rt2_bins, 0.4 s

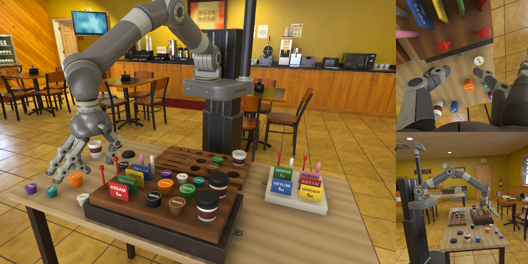R 737 127 125, -1 0 -100, 100 0 -1, 51, tips 0 -38 176, 30 125 157, 0 36 178, -30 124 157. Base. Camera 1004 790 478, -69 -62 -36, -67 74 1

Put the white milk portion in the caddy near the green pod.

0 170 124 88 128 128 86 169 128 128 128 128 128 128 128 128 128 128 128 128 128 128 128
